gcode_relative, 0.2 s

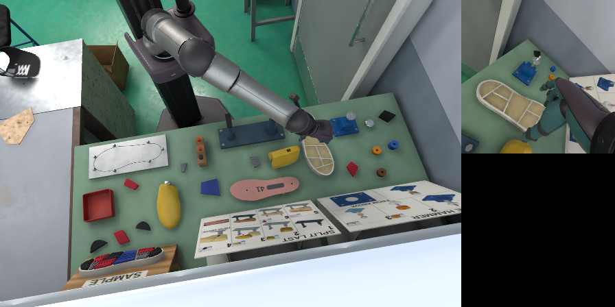R 645 285 957, 0 0 -100, 38 92 0, 70, tips 15 -11 123, 15 104 124, 6 44 74, -10 40 67, -22 39 60. Base. Camera 878 -188 1999, -32 15 -93, 56 83 -6

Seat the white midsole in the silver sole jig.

G91 G1 X2.5 Y3.2 Z-24.4 A0.0 B0.0 C0.0 S70.7
